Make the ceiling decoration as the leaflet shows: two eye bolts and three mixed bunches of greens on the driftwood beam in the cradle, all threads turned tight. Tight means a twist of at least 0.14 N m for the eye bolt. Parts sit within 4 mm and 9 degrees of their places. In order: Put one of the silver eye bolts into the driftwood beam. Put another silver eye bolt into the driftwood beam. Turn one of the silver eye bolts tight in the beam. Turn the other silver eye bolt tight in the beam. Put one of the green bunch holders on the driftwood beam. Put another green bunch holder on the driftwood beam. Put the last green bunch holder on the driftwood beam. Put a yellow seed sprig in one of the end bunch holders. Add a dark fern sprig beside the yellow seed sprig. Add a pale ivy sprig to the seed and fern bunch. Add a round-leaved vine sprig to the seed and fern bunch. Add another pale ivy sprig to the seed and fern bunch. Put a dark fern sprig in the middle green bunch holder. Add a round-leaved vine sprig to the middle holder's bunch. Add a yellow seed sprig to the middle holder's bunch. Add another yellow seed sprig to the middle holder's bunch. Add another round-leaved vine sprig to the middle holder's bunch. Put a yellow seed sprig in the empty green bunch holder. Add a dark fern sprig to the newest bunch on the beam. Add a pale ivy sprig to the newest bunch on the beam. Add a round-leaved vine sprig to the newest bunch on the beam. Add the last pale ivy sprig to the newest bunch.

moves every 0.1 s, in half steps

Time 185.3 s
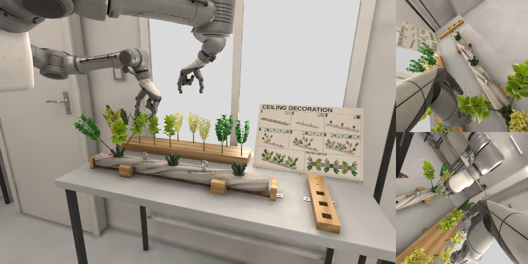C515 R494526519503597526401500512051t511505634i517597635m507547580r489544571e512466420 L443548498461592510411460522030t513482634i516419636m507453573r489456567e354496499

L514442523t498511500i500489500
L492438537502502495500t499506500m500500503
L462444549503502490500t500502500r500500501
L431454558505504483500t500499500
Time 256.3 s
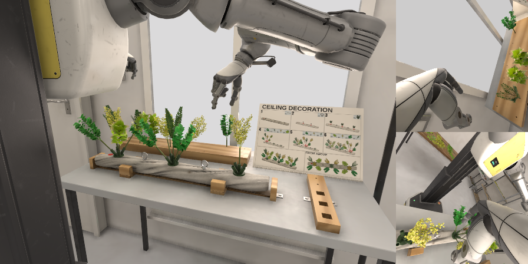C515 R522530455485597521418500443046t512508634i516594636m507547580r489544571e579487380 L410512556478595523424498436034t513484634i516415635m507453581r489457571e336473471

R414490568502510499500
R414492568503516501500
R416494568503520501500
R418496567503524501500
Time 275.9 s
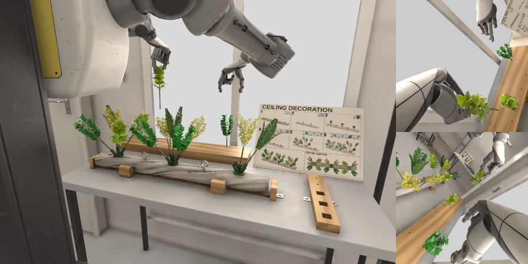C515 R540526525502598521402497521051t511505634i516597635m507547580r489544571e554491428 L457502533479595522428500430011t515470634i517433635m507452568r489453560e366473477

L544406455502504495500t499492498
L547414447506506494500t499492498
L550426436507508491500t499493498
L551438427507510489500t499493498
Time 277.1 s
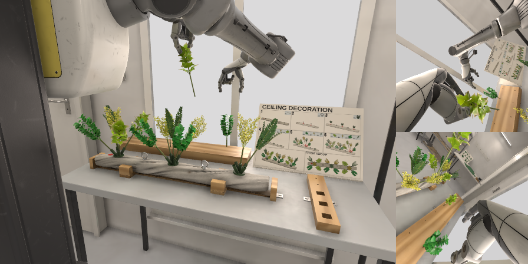C515 R540526525502598521402497521051t511505634i516597635m507547580r489544571e554491428 L490484481505592539419527447011t515470634i517434635m507452568r489453560e386471477

L530550405507510489500t499492498
L529556407507512489500t499492498
L527562408507512489500t498493498
L525564409509510488500t498493498e531554479
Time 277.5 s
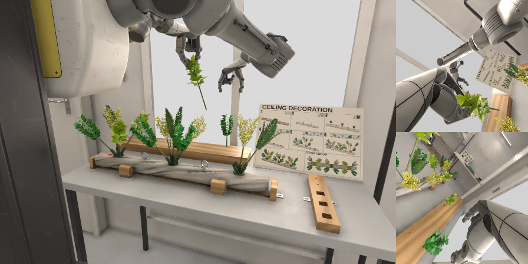C515 R540526525502598521402497521051t511505634i516597635m507547580r489544571e554491428 L497496462516589543418536456011t515470634i517434635m507452568r489453560e394483473

L524568411509510488500t498493498
L523572414507510489500t498492498i501508498
L520574417507510489500t498492498
L518576419507510491500t498492498e526556465
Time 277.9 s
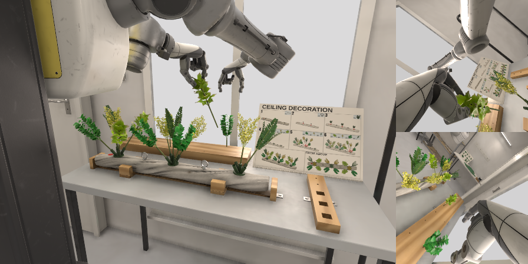C515 R540526525502598521402497521051t511505634i516597635m507547580r489544571e554491428 L503512445526584547419545464011t515470634i517434635m507452568r489453560e400495467

L520578423504508494500t498492498e526550465
L519580428502506495500t498492498e527548463
L519580440t498492498e524546464
L520576453t498492498e522542465
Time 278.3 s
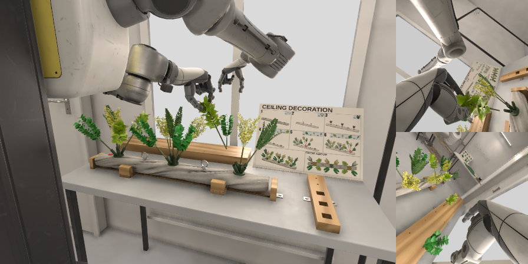C515 R540526525502598521402497521051t511505634i516597635m507547580r489544571e554491428 L508529431530582548419549468011t515470634i517434635m507452568r489453560e407506459

L517560471t498492498e514530474
L512538487t498492498e506516487
L505518496t498492498
Lt498492498
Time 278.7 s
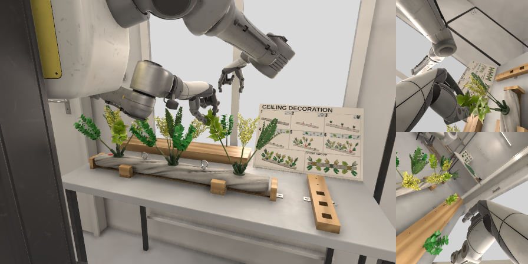C515 R540526525502598521402497521051t511505634i516597635m507547580r489544571e554491428 L510536429530582548419548467011t515470634i517434635m507452568r489453560e409511455

Lt498492498
Lt498492498
Lt498492498
L497498499t498492498
Lt498492498
L496498501t498492498
Lt498492498
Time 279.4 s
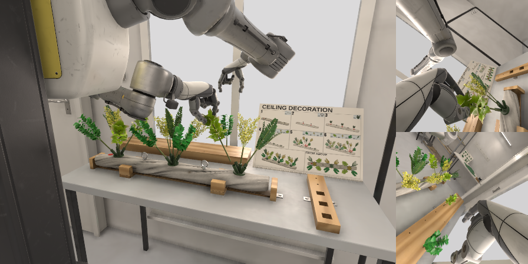C515 R540526525502598521402497521051t511505634i516597635m507547580r489544571e554491428 L510536429530583548419548467011t515470634i517434635m507452568r489453560e409511455

Lt498492498
Lt498492498
L497498497t498492498
L499500498t497492498
L506506500t497492498
L511512500t497492498
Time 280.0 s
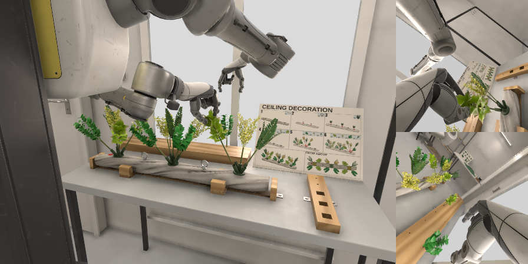C515 R540526525502598521402498521051t511505634i516597635m507547580r489544571e554491428 L511537429530583548419548467011t515470634i517434635m507452568r489453560e409511455

L509514501t497492498
L507516502t497492498
L507516502t497492498
L507518502t497492498
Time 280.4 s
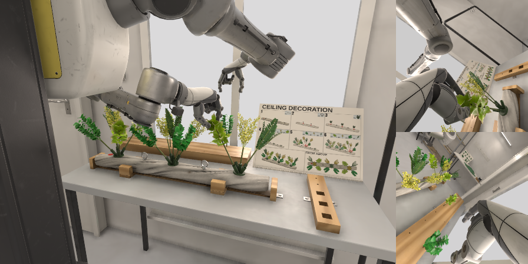C515 R540526525502598521402497521051t511505634i516597635m507547580r489544571e554491428 L514541430530583548419548467011t515470634i517434635m507452568r489453560e409512453

L505520502t497492498
L508520504t497492498e501500497
L508520504t497492498e504498499
L507518502t497492498
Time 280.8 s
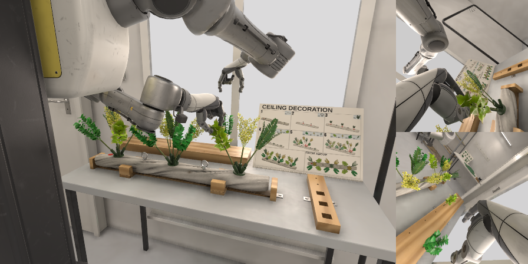C515 R540526525502598521402497521051t511505634i516597635m507547580r489544571e554491428 L515545431530583548419548467011t515470634i517434635m507452568r489453560e410513452

Lt497492498
Lt497492498
Lt497492498
L497498499t497492498
R497502497 Lt498495499i501505499
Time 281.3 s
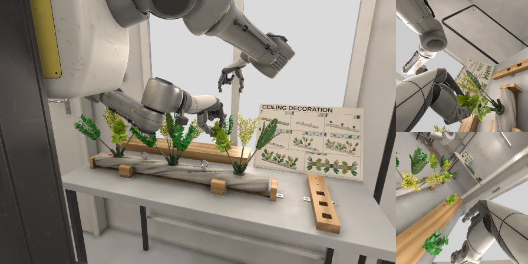C515 R540526525502598521402497521051t511505634i516597635m507547580r489544571e554491428 L516546431530583548419548467011t515470634i517434635m507452568r489453560e410513452

R496512499502498499500 L495500498t500499500i500501500
R494532502502496499500 L492502496t500501500i500499500
R494558506503494497500 L492502496
R493580509505492496500 L492502496t500501500i500499500
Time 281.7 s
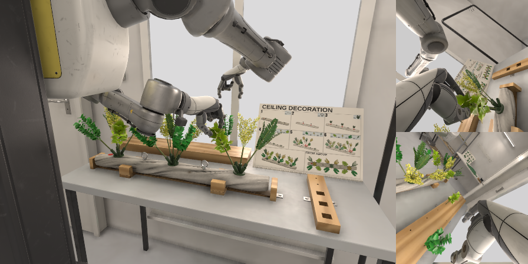C515 R539535527502597523402498518051t511505634i516597635m507547580r489544571e552494429 L515547431530582548419548468014t515472634i517432635m507452568r489453560e410514452

R491590510505490496500 L490502497t500501500i500499500e492512494
R492588507505492496500 L490504495t500504500i500496500e486520490
R492582503503494497500 L489504493t499507500i500490500m500499503r500502504e485524488
R496572499503496497500 L489498493t498510500i499487500m500500505r501503507e488520491
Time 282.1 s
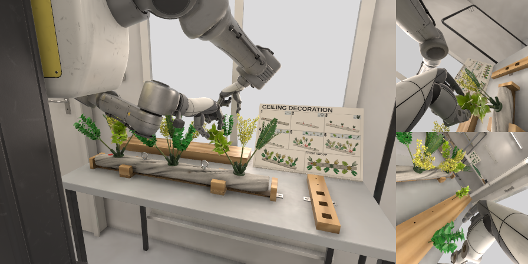C515 R538554529503597525401500512051t511505634i516597635m507547580r489544571e546499431 L514548430530583548419548467022t514477634i517425635m507451570r489454562e407517450

R497564497 L487486492t498511500i499487500m500500506r501503507e491508499
R497554497 L480468490t499507500m499500506r500501506e492496507
R497536497 L470448492500498500500i500496500m499501506r500501504e493482517
R495520498 L461434503497496503500t500499500m500501505r500500503e494464532
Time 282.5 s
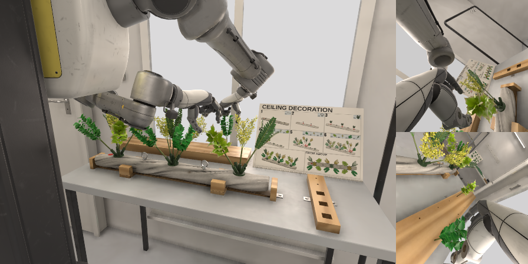C515 R538564529503597526401500512051t511505634i516597635m507547580r489544571e542502433 L510542429530583548419548467036t513485634i516415635m506452577r489456569e406517451

R497506497 L461432527494494508500t500499500e488458538
R499500496500500500500 L463440553493490511500m500501502r500500501e480460539
R499496496 L468450577492488513500e469462538
L470460591492488513500e463462539
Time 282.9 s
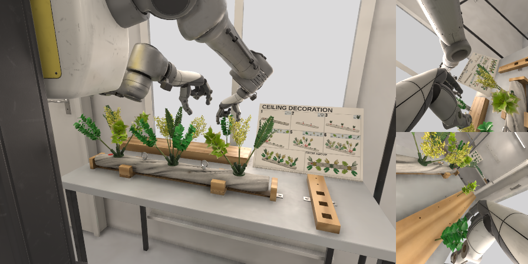C515 R538565529503597526401500511051t511505634i516597635m507547580r489544571e541503433 L502529442519588544418539459034t513484634i516415635m507453580r489457571e401509459

L469468598492486513500e458462536
L467476600492486513500e459464534
L467484600490486514500e458462532
L468490602490488514500
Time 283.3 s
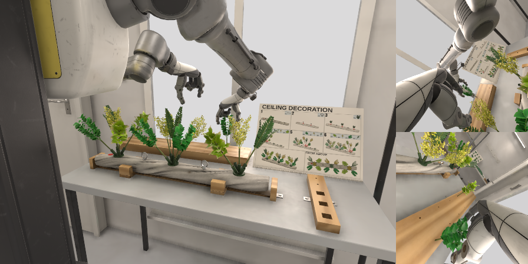C515 R538565529503597526401500512051t511505634i516597635m507547580r489544571e541503433 L495525463506592539419527448034t513484634i516415635m506453580r489457571e393501466

L466494603492488513500e462480518
L464502604492486513500e463492511
L464508604489486512500e470488511
L464512602489486512500e473478514
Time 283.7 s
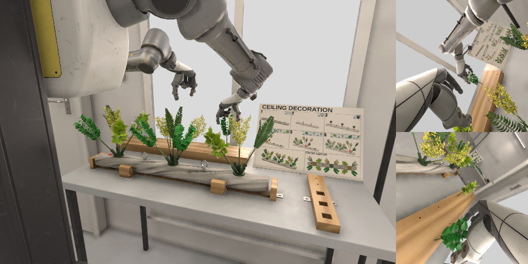C515 R538565529503597526401500512051t511505634i516597635m507547580r489544571e541503433 L488526482495594533421516440034t513484634i516415635m506453580r489457571e385497469

L463518600492488513500
L462522596492488513500
L461526594491488512500
L460530592495490510500
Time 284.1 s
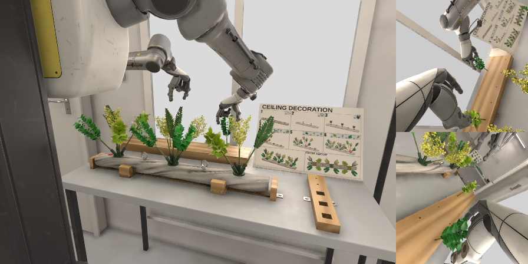C515 R538565529503597526401500512051t511505634i516597635m507547580r489544571e541503433 L480531503483595524426504433034t513484634i516415635m506453580r489457571e381494472

L458536591498494507500
L456542587499496503500e482500502
L456550581e481504500
L461554571
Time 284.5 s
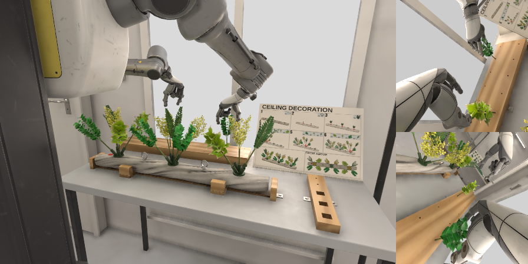C515 R538565529503597526401500512051t511505634i516597635m507547580r489544571e542503433 L470542524478595521429500430034t513484634i516415635m506453580r489457571e377493472

L469560551
L481564530
L491566510
L496556499
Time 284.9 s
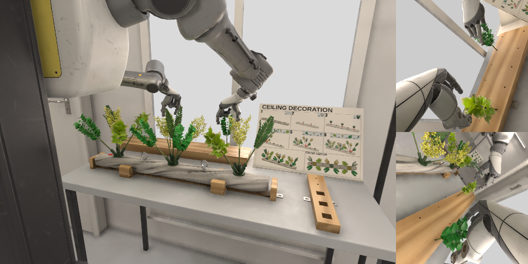C515 R538565529503597526401500512051t511505634i516597635m507547580r489544571e542503433 L467556530479595522429500430034t513484634i516415635m506453580r489457571e377499470

L496542495
L499524496
hold
hold
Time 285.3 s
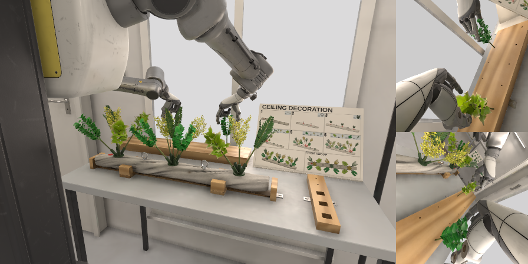C515 R538565529503597526401500512051t511505634i516597635m507547580r489544571e542503433 L467560530479595522428500430034t513484634i516415635m506453580r489457571e377502468

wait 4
L497498497
hold
hold
Rt500501500i500498500
Rt501504500i500495500
Rt501505500i500494500
Rt501505500i500494500
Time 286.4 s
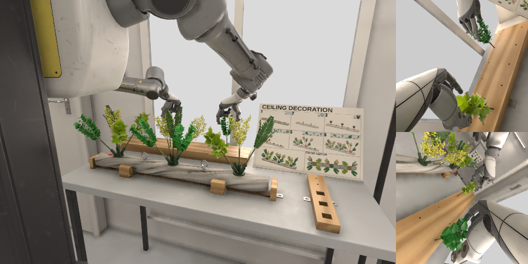C515 R538565529503597526401500512045t512508634i516592635m507547580r489544571e542503433 L467560530479595522428501430034t513484634i516415635m506453580r489457571e377503468

Rt501504500i500494500
Rt501504500i500495500
Rt500503500i500497500
Rt500507500i501493500m500500497r500500497
Rt500509500i501492500
R496486495t500509500i501491500m500500496r500500497
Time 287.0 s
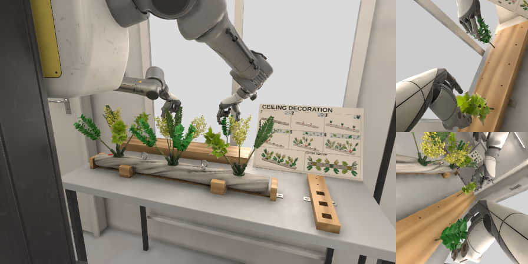C515 R538565529503597526401500512041t512511634i516588635m507547579r489544570e542503433 L467560530479595522428501430034t513484634i516415635m506453580r489457571e377503468

R496474495t500509500m500500497r500500497
R498452494t500508500m500500497r500500497
R498430494t500508499m500500497r500500497
R503414484t500508499m500500497r500501497
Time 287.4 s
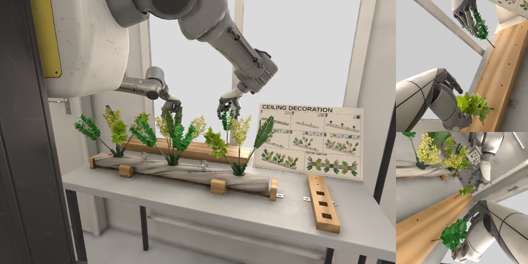C515 R538556528503597526401500512039t512512634i517588636m507547574r489544566e545501431 L467560530479595522428500430034t513484634i516415635m506453580r489457571e377503468

R507408472t500508499m500500497r500501497
R515410452t500507500m500500497r500501497e551478463
R521414438t500507500m500500497r500501497
R527420425t500507500m500500497
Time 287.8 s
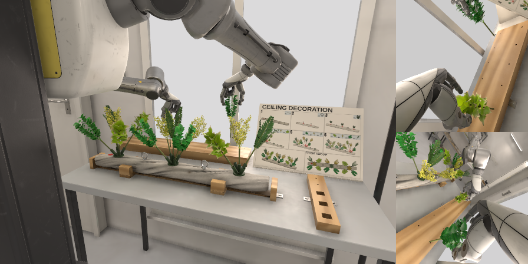C515 R542538520504596526401501512039t512512634i517587636m507548570r489545562e557498421 L467560530479595522428500430034t513484634i516415635m506453580r489457571e377503468

R527426419501498502500t500509500i500491499m500501498r500501499
R529432414505494502500t500509499m500501498r500501499
R530438411512488504500t500508499
R530442405517482505500t500508499
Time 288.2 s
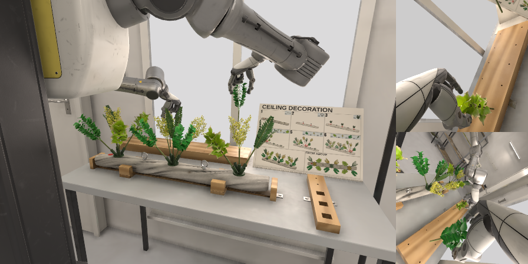C515 R548524503502595531400499508038t512513634i516586635m507549568r489546560e568495404 L467560530479595522428500430034t513484634i516415635m506453580r489457571e377503468

R531446400521480505500t500508499
R532450398524478507500t500508500
R532454398525476506500t500508500
R529458396525474506500t500508500
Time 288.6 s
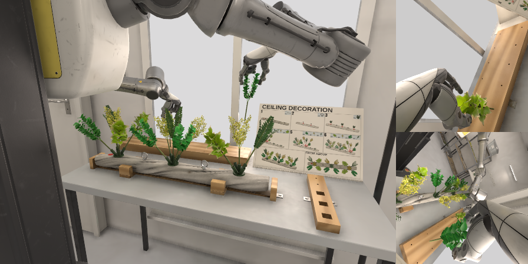C515 R555513483493588547400496492038t512513634i516586635m507549568r489546560e577493382 L467560530479595522428501430034t513484634i516415635m506453580r489457571e377503468

R529462395524474507500t500508499
R529466390524476507500t500508499
R527470391525476506500t500508499
R525478390525476506500t499507500
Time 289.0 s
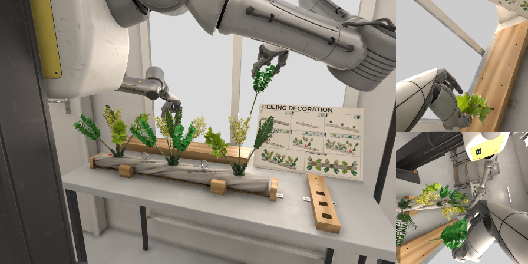C515 R561505461481577560403496474037t513514634i516586635m507549568r489546560e579494361 L467560530479595522428501430034t513484634i516415635m506453580r489457571e377503468

R522484388523478505500t499507500
R519492390518482504500t499507500
R514498389512486504500t500509499i501491499
R508510391507490502500t500509499e478508414
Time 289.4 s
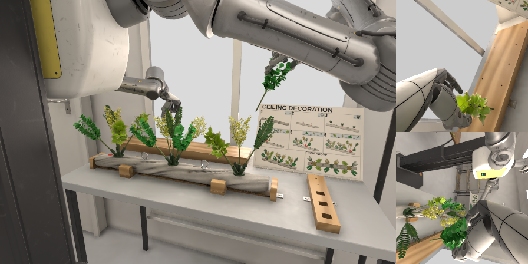C515 R565503439471568568408498462037t513514634i516585635m507549568r489546560e575501343 L467560530479595522428501430034t513484634i516415635m506453580r489457571e377503468

R503520393t499509499e478490402
R494536398t499509499e470502407
R486550405t499509499e461512414
R479566421t499509499e461504418
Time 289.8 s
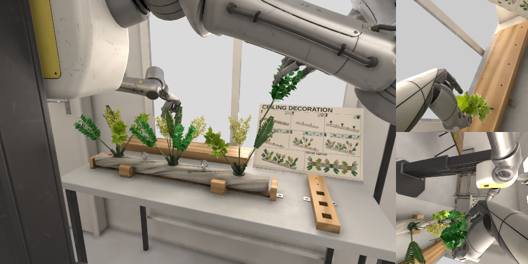C515 R565508420470567568408499460037t513514634i517585635m507549568r489546560e568502323 L467560530479595522428501430034t513484634i516415635m506453580r489457571e377503468

R471580436t499508499e457514432
R466590457t499508499e454534455
R462594475t499508499e457546475
R462590494t499508499e465546491
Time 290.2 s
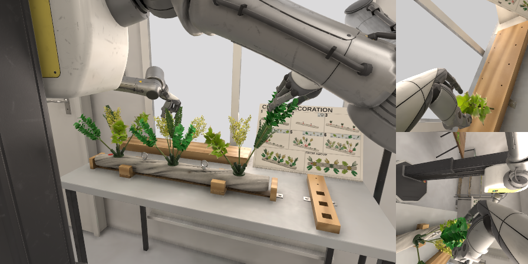C515 R558528408469567568408498460036t513514634i517585635m507549568r489546560e558508312 L467560530479595522428501430034t513484634i516415635m506453580r489457571e377503468

R465582508t499508499e474542505
R476560515t499508500
R485538512t499508500
R493516505t499509500
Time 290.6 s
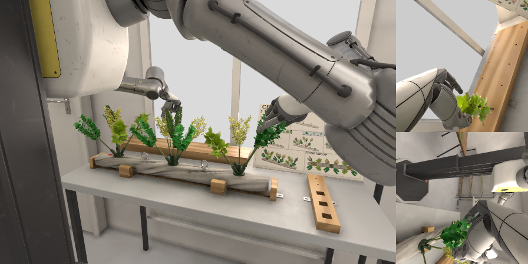C515 R553542411469567568408498460036t513514634i517585635m507549568r489546560e554515313 L467560530479595522428500430034t513484634i516415635m506453580r489457571e377503468

R496504499t499509499
Rt499509499
Rt499508499
Rt499508499
Rt499508499
Rt499508499
R498498501t499508499
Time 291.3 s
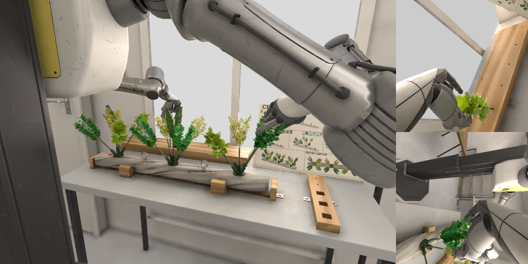C515 R552543411469567568408498460036t513514634i517585635m507549568r489546560e554515313 L467560530479595522428500430034t513484634i516415635m506453580r489457571e377503468

Rt499508499
Rt499508499
Rt499508499
Rt499508499
R498500501t499508500 Lt500498500i500503500
R496508508t499508500 Lt500496500i500505500
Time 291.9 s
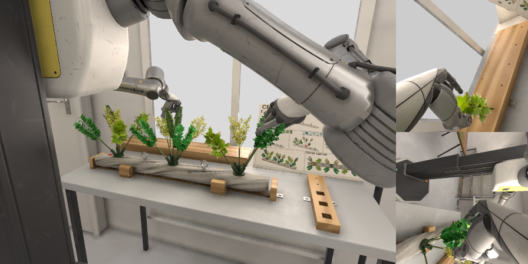C515 R553543412469567567408498460036t513514634i517585635m507549568r489546560e554515313 L467560530479595522428501430034t513484634i516415635m506453580r489457571e377503468

R496514512t498508500 Li500505500
R493514511t499509499 Lt500497500i500505500
R493514509t498509499 Lt500497500i500505500
R492516507t498509499 Lt500497500i500505500
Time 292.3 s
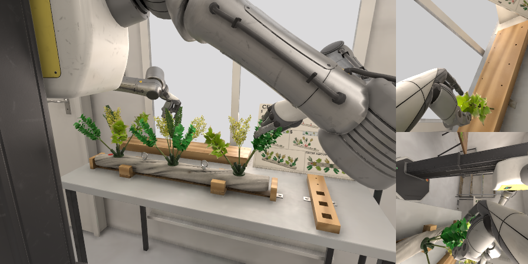C515 R552547414469567568408498460036t513514634i517585635m507549568r489546560e554517315 L467560530479595522428500430026t514480634i516421636m507453580r489457571e377503468

R492516507t498508499 Lt501496500i500506500
R491518510t498508499 Lt501496500i500506500
R491518512t498508499 Lt501496500i500506500
R491520512t498508499 Lt501496500i500506500
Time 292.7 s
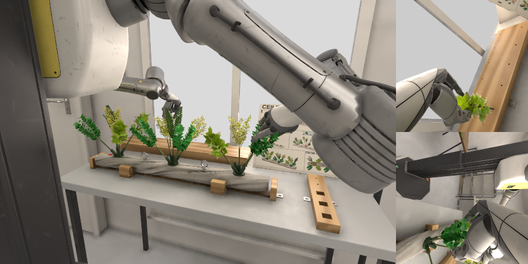C515 R551550416469567567408498460036t513514634i517585635m507549568r489546560e553520317 L467560530479595522428501430020t514476634i516427636m507453580r489457571e377503468

R493516509t498508499 Lt501496500i500506500
R495508504t498508499 Lt500496500i500506500
Rt498508499 Lt499500500i500502499
Rt498508499 Lt500496499i501505498m500500499r500500499
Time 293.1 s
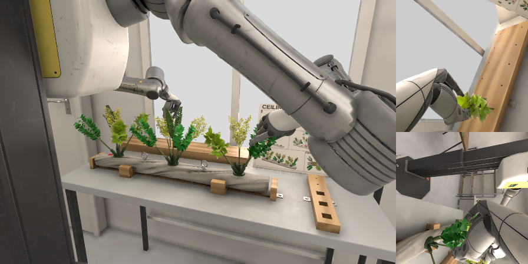C515 R550554418469567567408498460036t513514634i517585635m507549568r489546560e552521319 L467560530479595522428500430015t515474634i516433636m507453580r489457571e377503468

Rt498508499 Lt501491498i502509497m500500497r500500497
Rt498508499 Lt501490498i501508498
Rt499505500i501495500 L497494499t501491498m500500496r500500497
R499500496t500501500i500499500 L497484499t500491498m500500497r500500497
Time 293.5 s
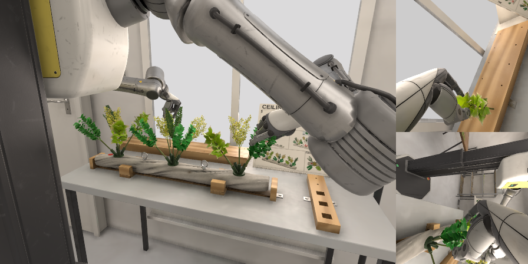C515 R550553418469567567408498460036t513514634i517585635m507549568r489546560e552521319 L467560530479595522428501430012t515472634i517434635m507453577r489457568e377502468

R500500494t500499500i500501500 L499466496t501492498m500500497r500500497
R499502492 L501446496t500492498m500500497r500500497
R499502492t500499500i500501500 L506432494497502499500e502460518
R501504491t500499500i500501500 L522426490493502498500t500492499m500500497r500499497
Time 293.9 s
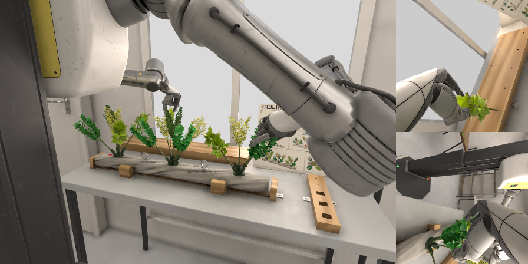C515 R550554417469567568408498460039t512513634i517586635m507549568r489546560e552521318 L468552530479595522428501430012t515471634i517434635m507453574r489457565e376498470

R501504491t499496500i500504500 L540430482488504496500
R503504490t499492500i500509500m500499505r500498504 L564438471485504493500t500492499m500500497r500499498
R503500490i500509500m500498508r500497507 L577444465484506491500
R504488486t499496500m500499509r500497507 L580452457483506489500t500492498m500499497r500499498
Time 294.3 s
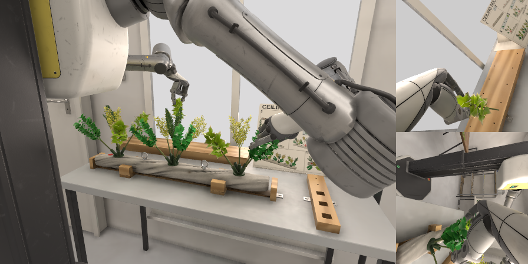C515 R551555416469567568408498460047t511507634i517593635m507548570r489545562e552521317 L478539525484598514426497432012t515471634i517434635m507453571r489455562e385490472

R507470476498502501500m500500507r500499506 L580456451483506489500
R513448466496506499500t500501500r500500505 L578458445483506489500e564474495
R518432460492512501500t500501500m500500503 L576462439483506489500t500493498m500499499r500499500
R523424462484524502500 L573464436483506489500
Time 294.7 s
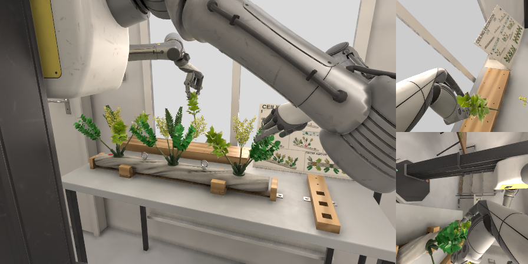C515 R555546409472569567407497464051t511505634i517597635m507547579r489543571e553515311 L498529513492600501423495437012t515471634i517434635m507452568r489454560e397485471

R528420471473534501500 L569470431482506490500
R535420486468540500500 L564476429484506491500t500492498i501508498
R540420499466542501500e540426492 L558484424484506491500
R544422510467544503500 L553490420483506489500
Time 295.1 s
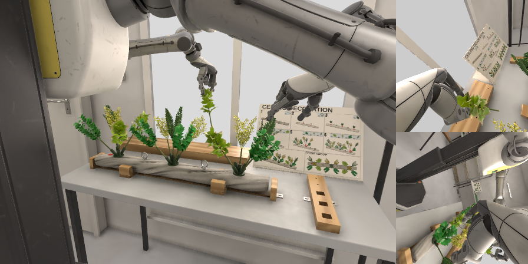C515 R563530405489583555401492492050t511505634i517597635m507547580r489543571e558502306 L513525498499599489420492441012t515471634i517435635m507451568r489454561e407485468

R547426520466546501500 L545500416486504490500
R548430528466546501500 L537518413489504493500
R548432534466544501500 L532534417492502496500t500492499e523520481
R547438539468542500500 L526546429t500492499e517508488
